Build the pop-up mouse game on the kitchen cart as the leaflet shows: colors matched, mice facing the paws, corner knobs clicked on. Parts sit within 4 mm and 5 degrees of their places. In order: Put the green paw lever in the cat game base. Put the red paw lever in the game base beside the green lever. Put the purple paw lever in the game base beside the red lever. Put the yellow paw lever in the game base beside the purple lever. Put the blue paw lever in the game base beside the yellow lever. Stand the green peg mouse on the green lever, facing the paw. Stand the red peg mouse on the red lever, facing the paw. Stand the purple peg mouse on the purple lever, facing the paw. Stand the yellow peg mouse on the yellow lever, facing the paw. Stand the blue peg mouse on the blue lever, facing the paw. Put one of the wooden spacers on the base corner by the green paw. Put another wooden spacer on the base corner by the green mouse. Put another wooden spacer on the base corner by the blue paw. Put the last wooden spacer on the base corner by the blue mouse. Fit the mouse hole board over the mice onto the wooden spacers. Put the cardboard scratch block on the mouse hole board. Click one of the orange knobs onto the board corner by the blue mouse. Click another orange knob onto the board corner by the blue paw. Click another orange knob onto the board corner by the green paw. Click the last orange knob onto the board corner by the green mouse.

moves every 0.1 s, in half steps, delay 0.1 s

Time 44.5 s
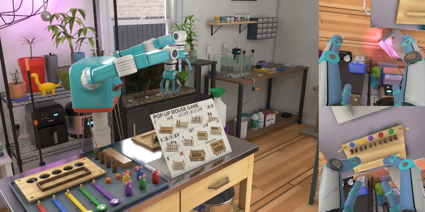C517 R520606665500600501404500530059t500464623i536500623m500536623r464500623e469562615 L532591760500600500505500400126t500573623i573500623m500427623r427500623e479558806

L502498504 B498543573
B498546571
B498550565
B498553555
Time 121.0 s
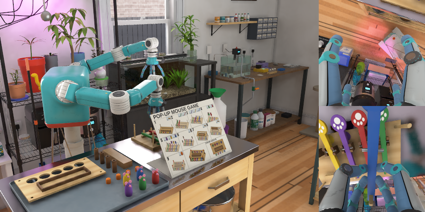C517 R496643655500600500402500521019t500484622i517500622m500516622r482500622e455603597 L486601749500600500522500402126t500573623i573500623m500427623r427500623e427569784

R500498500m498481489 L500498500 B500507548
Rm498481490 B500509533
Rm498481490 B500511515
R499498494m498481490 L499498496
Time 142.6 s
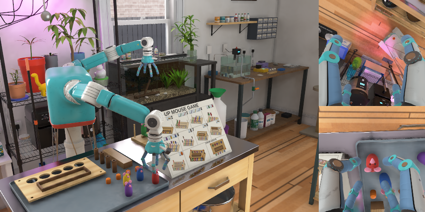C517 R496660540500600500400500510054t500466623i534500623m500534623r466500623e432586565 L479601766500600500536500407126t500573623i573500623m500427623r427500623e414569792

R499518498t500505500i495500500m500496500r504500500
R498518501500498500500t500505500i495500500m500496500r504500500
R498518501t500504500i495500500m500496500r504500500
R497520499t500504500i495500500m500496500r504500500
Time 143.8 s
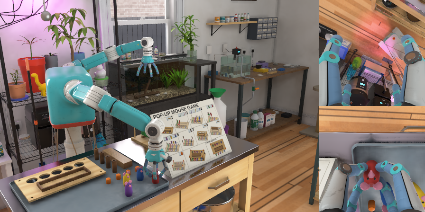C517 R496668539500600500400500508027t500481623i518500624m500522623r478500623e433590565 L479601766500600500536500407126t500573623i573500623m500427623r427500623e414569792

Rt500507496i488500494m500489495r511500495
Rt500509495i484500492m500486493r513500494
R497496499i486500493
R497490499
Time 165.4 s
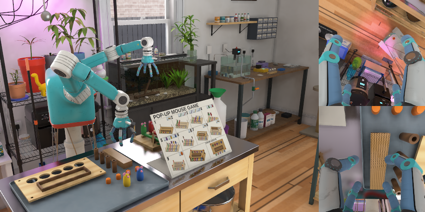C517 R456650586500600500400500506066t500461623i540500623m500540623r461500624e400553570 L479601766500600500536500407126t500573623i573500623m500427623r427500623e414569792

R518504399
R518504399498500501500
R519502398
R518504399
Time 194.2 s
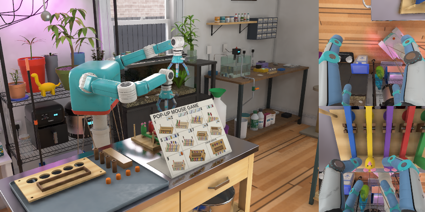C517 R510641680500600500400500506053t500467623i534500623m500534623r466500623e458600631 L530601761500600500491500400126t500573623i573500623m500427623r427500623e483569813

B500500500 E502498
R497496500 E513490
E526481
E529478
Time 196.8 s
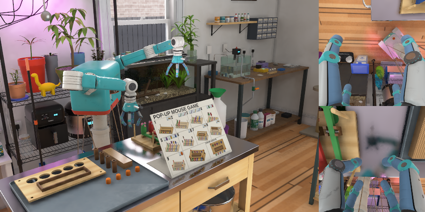C517 R460645633500600500400500505053t500467623i534500623m500534623r466500623e397578604 L530601761500600500491500400126t500573623i573500623m500427623r427500623e483569812

R425512431
R426512432e441444539
R426514432
R426514432
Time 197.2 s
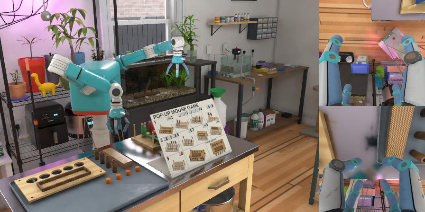C517 R442648616501600500400501506053t500467623i534500623m500534623r466500623e378559614 L530601761500600500491500400126t500573623i573500623m500427623r427500623e483569812

R426516432499500501500
R428516434
R431520436
R442524448
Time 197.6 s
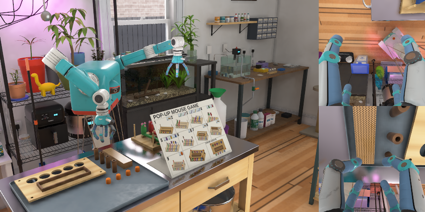C517 R426653601500600500400500506053t500467623i534500623m500534623r466500623e373554620 L530601761500600500491500400126t500573623i573500623m500427623r427500623e483569812

R458526463
R478516480
hold
hold
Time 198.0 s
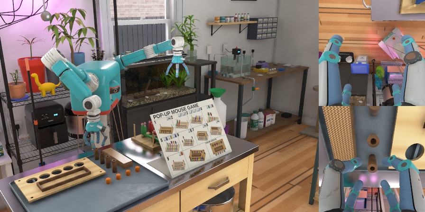C517 R420657596500600500400500506053t500467623i534500623m500534623r466500623e372555619 L530601761500600500491500400126t500573623i573500623m500427623r427500623e483569812

hold
hold
R497506500t500505500i496500500m500496500r504500500
R497514500t500506500i495500500m500495500r505500500
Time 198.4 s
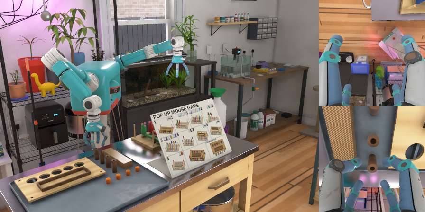C517 R420657596500600500400500506052t500468623i533500623m500533623r467500623e373555619 L530601761500600500491500400126t500573623i573500623m500427623r427500623e483569812

R497516500t500506500i495500500m500495500
R497516500t500506500i495500500m500495500r505500500
R499516501t500506500i495500500m500495500r505500500
R499516501t500506500i495500500m500495500r505500500
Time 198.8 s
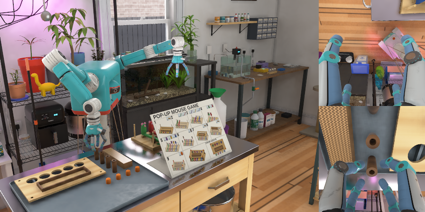C517 R420661596500600500400500506038t500476623i527500623m500527623r473500623e374556617 L530601761500600500491500400126t500573623i573500623m500427623r427500623e483569812

R499516501t500506500i495500500m500495500r505500500
R500514500t500506500i495500500m500495500r505500500
R499506499t500506500i495500500m500495500r505500500
Rt500506500i495500500m500495500r505500500
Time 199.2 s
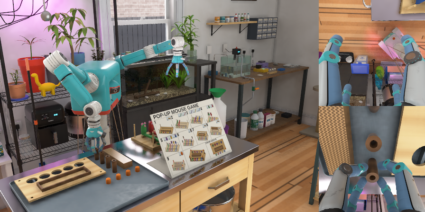C517 R420665596500600500400500506025t500483624i522500623m500521623r478500623e376558616 L530601761500600500491500400126t500573623i573500623m500427623r427500623e483569812

Rt500506500i494500500m500495500r505500500
Rt500506500i494500500m500494500r505500500
Rt500501500i494500500m500499500r505500500
Rt500500499i494500500m500499499r505500500
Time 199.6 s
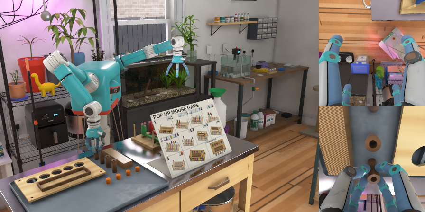C517 R420665596500600500400500506019t500487625i517500624m500519624r483500623e376558616 L530601761500600500491500400126t500573623i573500623m500427623r427500623e483569812

Ri499500499r505500500
Rt500507497i494500497m500492497r505500498
Rt500512495i486500492m500484493r511500493
Rt500515493i480500489m500479490r516500490
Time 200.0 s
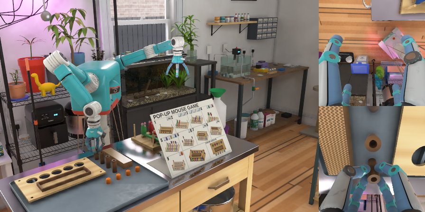C517 R420665596500600500400500506017t500488623i515500624m500519624r486500623e376558616 L530601761500600500491500400126t500573623i573500623m500427623r427500623e483569812

R499492501t500511495i484500492m500482492r513500493
R499482501r511500494
R500462500
R501442499e473484521
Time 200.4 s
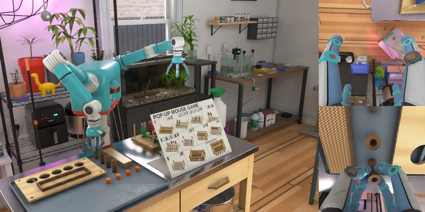C517 R420661596500600500400500506016t500489623i515500623m500519624r487500622e374556618 L530601761500600500491500400126t500573623i573500623m500427623r427500623e483569812

R510424504500498500500e469482526
R525416511500494500500e477484523
R551428521500484500500
R573450530500476500500
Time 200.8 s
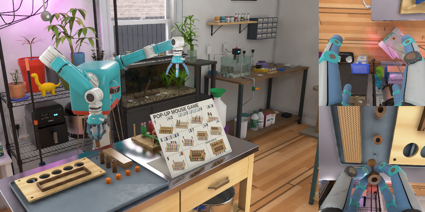C517 R424646598500600500400500502016t500489623i515500623m500519624r487500622e369553622 L530601761500600500491500400126t500573623i573500623m500427623r427500623e483569812

R581466532501470501500i484501492m501481491r511501494
R580476533500466500500i484501492m501481491r511501494
R577482534501466499500i484501492m501481491r511501494
R573484532501466499500i484501492m501481491r511501494
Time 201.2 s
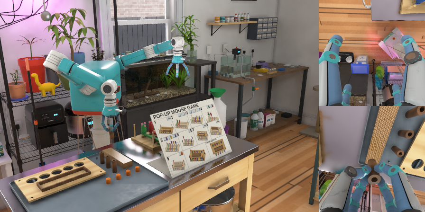C517 R444639606500600500403500475016t500489623i515500623m500519624r487500622e377559615 L530601761500600500491500400126t500573623i573500623m500427623r427500623e483569812

R573486532500466500500i484501492m501481491r511501494
R574486531500466500500i484501492m501481491r511501494
R577486533501466499500i484502492m501481491r511502494
R580486536500466497500i484502491m501481491r511502494
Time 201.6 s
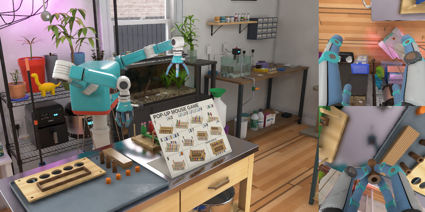C517 R461636613500600500413500451016t500489623i515500624m500519624r487500622e390570607 L530601761500600500491500400126t500573623i573500623m500427623r427500623e483569813

R586490539499468499500i484502491m501481491r511502494
R589492538500472500500i484502491m501481491r511502494
R590496537500482500500i484502492m501481491r511502494e600564498
R584500537499492499500i484502492m501481491r511502494e596548510
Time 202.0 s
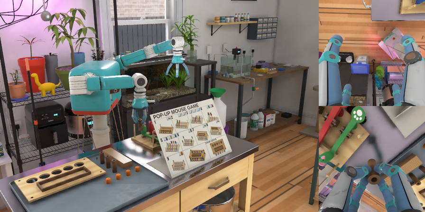C517 R480635621500600500425500434016t500489623i514500623m500519624r486500622e410586603 L530601761500600500491500400126t500573623i573500623m500427623r427500623e483569813

R564508530i484502492m501481491r511502494
R541514520t500510495i484502491m502481491r511502494
R516510509i484502491m502481491r511502494
R503502503i484502491m502481491r511502494
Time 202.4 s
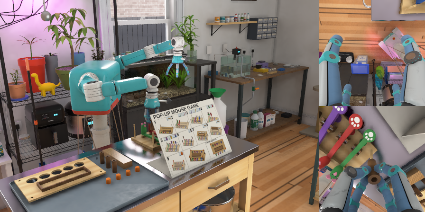C517 R491637626500600500425500433016t500489623i514500623m500519624r486500622e422592605 L530601761500600500491500400126t500573623i573500623m500427623r427500623e483569813

Ri484502491m502481491r511502494
Rt500509495i484502491m502481491r511502494
R497498500i484502491m502481490r511502494
R497502503495500503500i484502491m502481490r511502494
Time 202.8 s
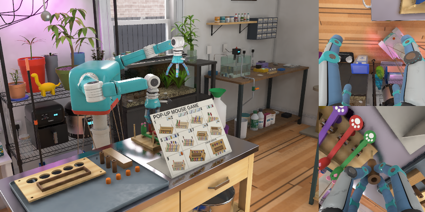C517 R491637626500600500425500433016t500489623i514500623m500519624r486500622e422592605 L530601761500600500491500400126t500573623i573500623m500427623r427500623e483569812

R499504507488500505500i484502491m502481490r511503494
R500508506i484502491m502481491r511503494
R499510501496500502500i484503491m502481491r511503494
R497510500i484503491m502481491r511503494
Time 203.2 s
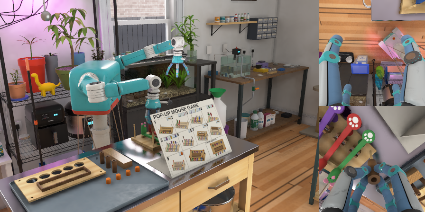C517 R491640627497600494425494434016t500489623i514500623m500519624r486500622e424593606 L530601761500600500491500400126t500573623i573500623m500427623r427500623e483569812

R497508500i484503491m502481490r511503494
R499506501i484503491m502481490r511503494
R499506501i484503491m502481490r511503494
R497504500i484503491m502481490r511503494
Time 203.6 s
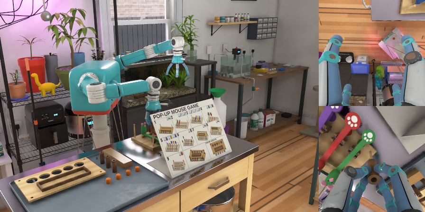C517 R491642627497600494425494434016t500489623i514500623m500519624r486500622e424594606 L530601761500600500491500400126t500573623i573500623m500427623r427500623e483569812

Ri484503491m502481491r511503495
Ri484503491m502481491r511503495
Ri484503491m502481491r511503495
R497498500i484503491m502481490r512503494
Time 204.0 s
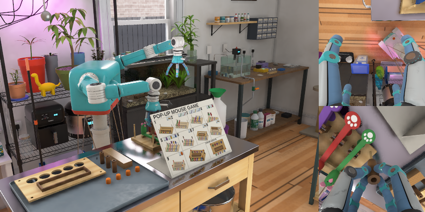C517 R491642627497600494425494434016t500489623i514500623m500519624r486500623e424594606 L530601761500600500491500400126t500573623i573500623m500427623r427500623e483569812

R497512500i484503491m502481490r512503494
R499530501i484503491m502481490r512503494
R499544501i484503491m502481490r512503494
R497550500i484503491m502481490r512503494
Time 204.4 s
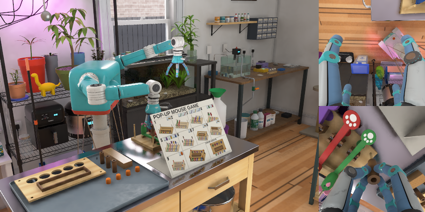C517 R491649627497600494425494434016t500489623i514500623m500519624r486500623e424596606 L530601761500600500491500400126t500573623i573500623m500427623r427500623e483569812

R497550500t500509496i484503491m502481491r512503494
R497544500i484503491m502481491r512503494
R497532500i484503491m502481491r512503494
R496524502i484503491m502480490r511503494
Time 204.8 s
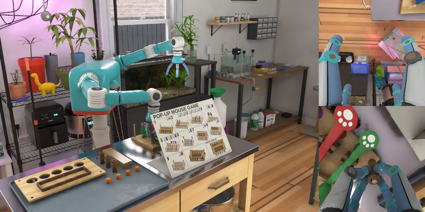C517 R491659627497600494425494434016t500489624i514500623m500519624r486500622e424601606 L530601761500600500491500400126t500573623i573500623m500427623r427500623e483569812

R496514502t500510495i482503490m502479489r513503493
R497506500t500512494i480503489m502477488r515503492
Rt501513493i478503487m502476487r517504491
Rt500511494i481503489m502480490r514503493
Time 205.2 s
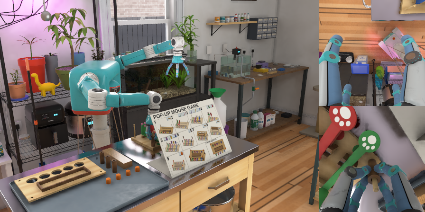C517 R491661627497600493425494434016t500489624i514500623m500519624r487500622e424602606 L530601761500600500491500400126t500573623i573500623m500427623r427500623e483569812

R497498500t500508496i483503491m502482492r510503495
Ri483503491m502482492r510503495
Rt500506497i487503493m501486494r508503496
Rt500502499i495501498m501495498r503501499
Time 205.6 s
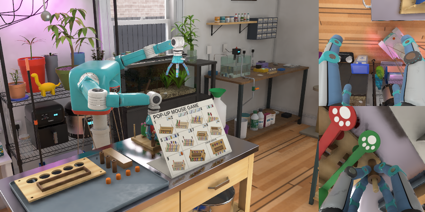C517 R491661627497600493425494434017t500489624i514500623m500519624r486500622e424602606 L530601761500600500491500400126t500573623i573500623m500427623r427500623e483569812

Rt500499500i501500500m500501500r499500500
Rt500498500i502500500m500502500r498500500
R497492500t500497500i503500500m500503500r497500500
R499468499t500496500i503500500m500504500r496500500
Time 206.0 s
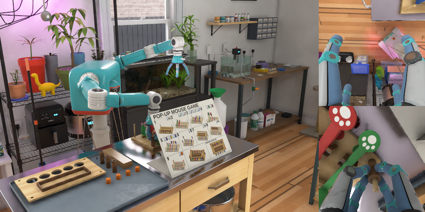C517 R491661627497600494425493434021t500486624i517500624m500521624r484500623e424601606 L530601761500600500491500400126t500573623i573500623m500427623r427500623e483569812

R496440499t500487499i511500499m500510499r488500500
R475424492500506500500t500481499i517500499m500516499r482500500
R454424483501514499500i514500499m500511499r486500500
R433452473501522499500i508500500m500505500
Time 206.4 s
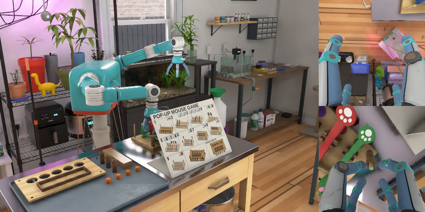C517 R486647625497600494422494437051t500469623i531500623m500534623r470500623e419594604 L530601761500600500491500400126t500573623i573500623m500427623r427500623e483569812

R421482468501526499500
R425496464501528499500
R435500462501530499500
R441504458501530499500
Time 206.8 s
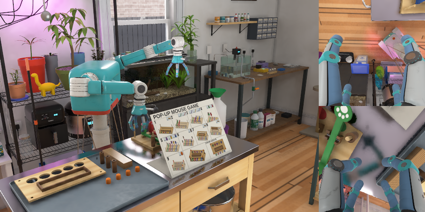C517 R472645618498600495412496453055t500466623i533500623m500534623r467500623e405585603 L530601761500600500491500400126t500573623i573500623m500427623r427500623e483569812

R444506458503530497500
R446506458503530497500
R446508458501530499500
R442510457503530500500
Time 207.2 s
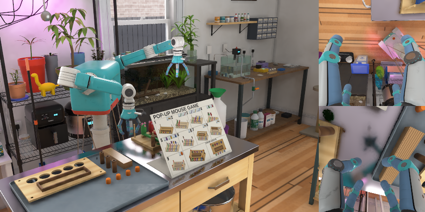C517 R458647608499600497403498477054t500466623i533500623m500534623r467500623e390571606 L530601761500600500491500400126t500573623i573500623m500427623r427500623e483569812

R441510456504528498500
R435510450503528497500
R429512445501528499500e466468523
R424516441501522499500e469476520
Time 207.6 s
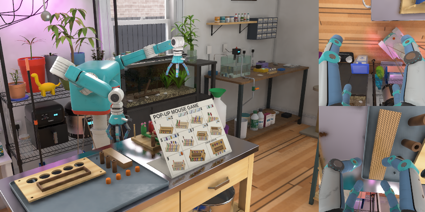C517 R444650597500600499400500499054t500466623i533500623m500534623r467500623e383562611 L530601761500600500491500400126t500573623i573500623m500427623r427500623e483569812

R421520441500514500500
R430526449
R450528463
R475518480
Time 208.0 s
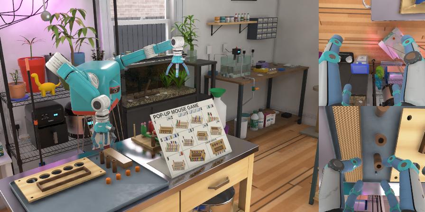C517 R430656586500600500400500505054t500466623i533500623m500534623r467500623e379560614 L530601761500600500491500400126t500573623i573500623m500427623r427500623e483569812

hold
R499498501500500500500
R499496501
hold
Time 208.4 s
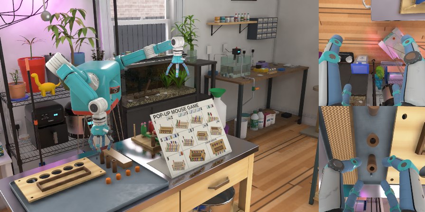C517 R429657585500600500400500505054t500466623i533500623m500534623r467500623e379560614 L530601761500600500491500400126t500573623i573500623m500427623r427500623e483569812

hold
hold
R500498500
R501500501
